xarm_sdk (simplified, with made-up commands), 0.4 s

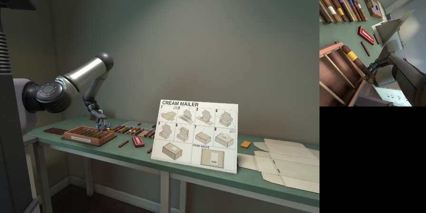R 344 -263 86, -20 12 -97, -50 -87 0, 11, tips 13 27 104, 20 51 105, 6 51 105, -8 35 48. Base. Camera -616 -473 411, 97 -14 -20, -14 -99 1
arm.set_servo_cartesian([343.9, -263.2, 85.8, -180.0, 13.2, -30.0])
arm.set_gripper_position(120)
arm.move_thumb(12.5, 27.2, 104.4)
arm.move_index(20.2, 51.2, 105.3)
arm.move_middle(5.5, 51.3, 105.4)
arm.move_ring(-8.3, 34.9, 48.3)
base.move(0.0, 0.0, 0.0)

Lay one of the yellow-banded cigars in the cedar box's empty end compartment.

arm.set_servo_cartesian([344.0, -263.5, 65.3, -179.9, 15.9, -30.0])
arm.set_gripper_position(0)
arm.move_thumb(13.4, 35.2, 102.3)
arm.move_index(19.6, 47.8, 104.3)
arm.move_middle(5.3, 47.7, 103.8)
arm.move_ring(-8.3, 35.0, 48.2)
base.move(-0.1, -0.2, 0.0)
